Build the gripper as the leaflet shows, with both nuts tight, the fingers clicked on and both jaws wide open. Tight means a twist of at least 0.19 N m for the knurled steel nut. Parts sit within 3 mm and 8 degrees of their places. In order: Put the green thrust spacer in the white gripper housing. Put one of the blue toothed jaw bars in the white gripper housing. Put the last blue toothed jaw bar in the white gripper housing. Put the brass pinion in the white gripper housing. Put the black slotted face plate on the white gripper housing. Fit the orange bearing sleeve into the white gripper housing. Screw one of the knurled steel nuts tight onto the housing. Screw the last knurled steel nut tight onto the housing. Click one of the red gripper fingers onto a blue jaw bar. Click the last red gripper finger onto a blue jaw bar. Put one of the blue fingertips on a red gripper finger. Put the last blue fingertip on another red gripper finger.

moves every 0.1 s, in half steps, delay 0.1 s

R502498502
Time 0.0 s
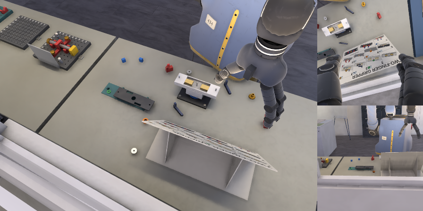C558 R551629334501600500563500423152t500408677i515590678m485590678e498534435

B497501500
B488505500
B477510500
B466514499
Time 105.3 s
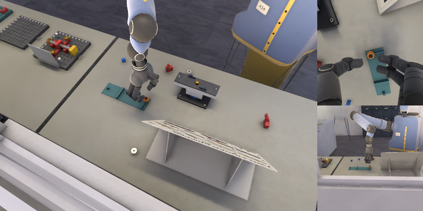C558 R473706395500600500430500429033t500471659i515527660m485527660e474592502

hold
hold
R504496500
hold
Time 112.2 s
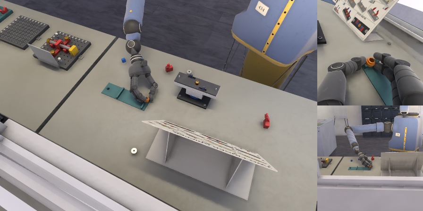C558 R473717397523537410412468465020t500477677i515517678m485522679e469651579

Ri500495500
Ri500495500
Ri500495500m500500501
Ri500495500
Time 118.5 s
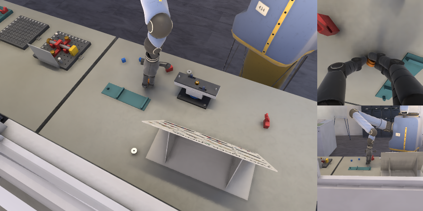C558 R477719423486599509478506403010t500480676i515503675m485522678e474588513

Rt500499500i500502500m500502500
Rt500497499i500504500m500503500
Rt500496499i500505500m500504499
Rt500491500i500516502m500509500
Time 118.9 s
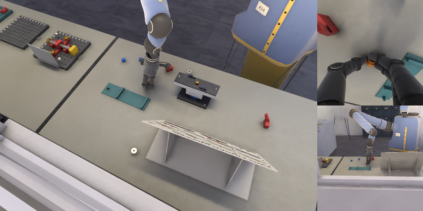C558 R477719423486599509478506403014t500477676i515504674m485523678e474588513

Rt500487501i500526503m500516500
Rt500491501i500532503m500517500
Ri500534503m500514500
Ri500531502m500501500
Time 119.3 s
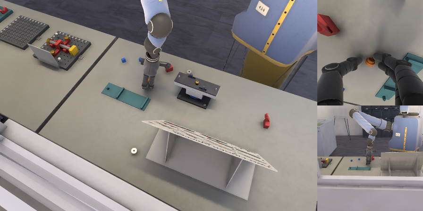C558 R477719423486599509478506403040t500466676i515520675m485537678e474588513

Ri500526502m500493500
Ri500520502
R502500500i500515503
R502492500i500511504m500497500
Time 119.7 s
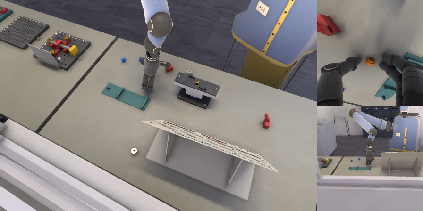C558 R477719423486599508478505403051t500466676i515542675m485536678e474588514

R502482500500500498500i500507504
R502470500497500494500i500500502
R502460502495500491500i500487500
R502462502495500491500i500484499
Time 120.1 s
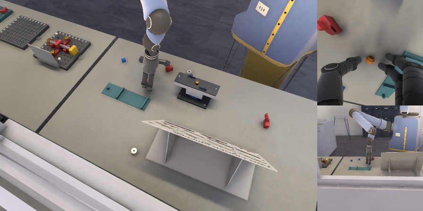C558 R477715423488599507478505403054t500466676i515551679m485534678e474587517

R502470500495500491500i500487499e499496528
R502478498495500493500i500493499
R502486500
R502492500
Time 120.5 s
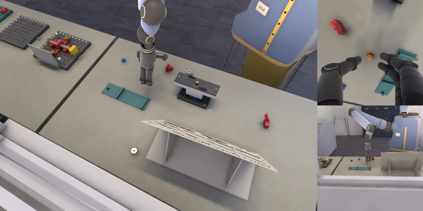C558 R477709423495600503478502402046t500466676i515535678m485533678e474585524

hold
hold
hold
hold
R502488502497500494500t500504500i500495500m500495500
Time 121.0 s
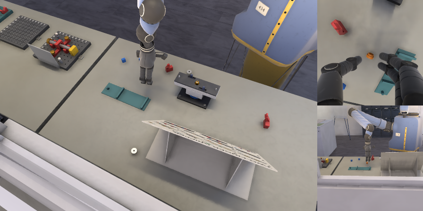C558 R477708423495600503478502402046t500466676i515534678m485533678e474585524

R500482502492500487500
R498486504485502476500t500501500i500499500m500500501
R497496504478502464500t500504499i500497499m500498499
R495502505473502459500t500500501i500499500m500499500
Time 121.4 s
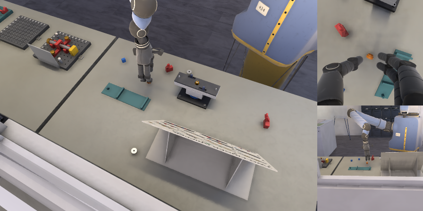C558 R476706424509599495477497403040t500469676i515531678m485530678e473589532

R495504505473502459500t500503500i500497500m500497500e481574589
R497504504473500459500t500505499i500496499m500496499
R496504502473500457500t500500499i500499500m500499500
R497506504473502457500t500498500i500501500m500501500
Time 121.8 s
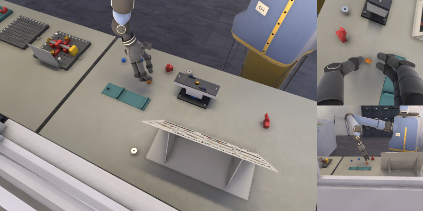C558 R476707424538589476474486404032t500473676i515527677m485527677e469603550

R497508504473502457500t500497501e493578555
R497510504473502457500
R496510502473502459500
R496510502475502461500
